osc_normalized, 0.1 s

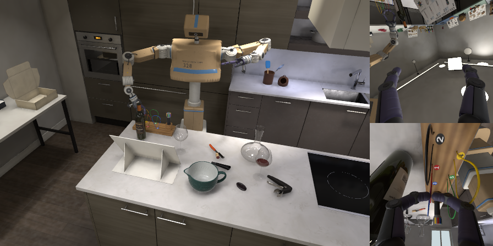R 388 -381 138, 10 49 -87, -98 20 0, 1, tips 0 -10 131, 0 8 131. L 329 246 559, 57 -82 -7, 81 54 20, 126, tips 0 75 146, 0 -74 147. Base. Camera 2128 49 1190, -84 -5 -53, -7 100 2

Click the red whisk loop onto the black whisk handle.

[0.000, 0.000, 0.000, 0.000, 0.000, 0.000, 1.00, 0.000, 0.007, 0.000, 0.000, 0.000, 0.000, 0.000, 0.000, 0.000, 0.000, 0.000, 0.000, -1.00, 0.000, 0.000, 0.000, 0.000, 0.000, 0.000, 0.000, 0.000, 0.000]
